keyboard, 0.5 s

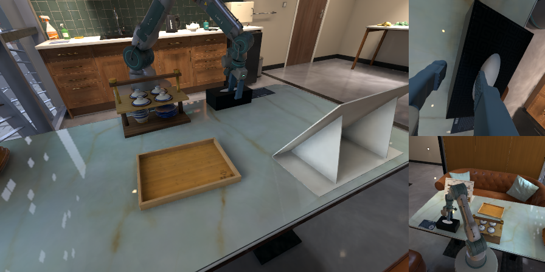R 132 365 963, -12 95 28, -40 -31 86, 58. Base. Camera 1187, -2 56 83, 100 3 0

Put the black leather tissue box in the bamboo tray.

> r2 s1 x58
